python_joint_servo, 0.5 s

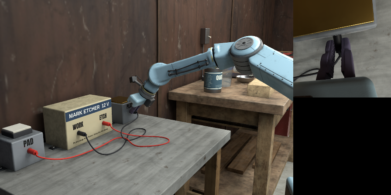R joints -120 -69 -124 64 126 -42 28, 696 -435 54, 57 -19 -80, -33 -94 -1, 12. Torso joints 515. Base. Camera 366 652 372, 24 -94 -23, -97 -25 -1
arm.servo_j([-2.092, -1.211, -2.166, 1.114, 2.195, -0.725, 0.489])
arm.gripper.move(0.012)
torso.move(0.515)
base.move(0.000, 0.000, 0.000)

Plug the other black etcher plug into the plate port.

arm.servo_j([-2.087, -1.206, -2.166, 1.120, 2.199, -0.735, 0.489])
arm.gripper.move(0.027)
base.move(0.000, 0.000, -0.001)
